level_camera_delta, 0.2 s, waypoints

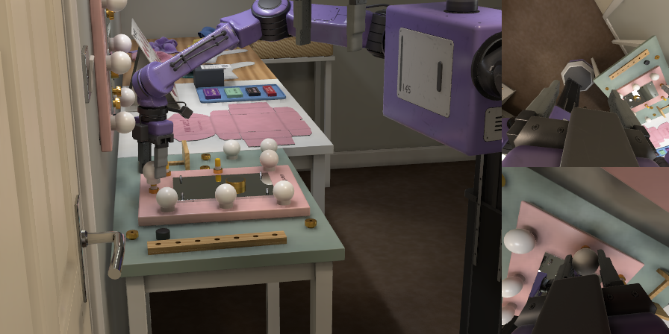R -241 582 1778, -6 100 -5, -70 0 71, 46. L 121 208 1298, 0 100 0, -73 0 68, 94. Base. Camera 662, -1 31 95, 100 2 0

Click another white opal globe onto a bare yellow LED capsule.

R500516499500500500490 L500500499 B500500500
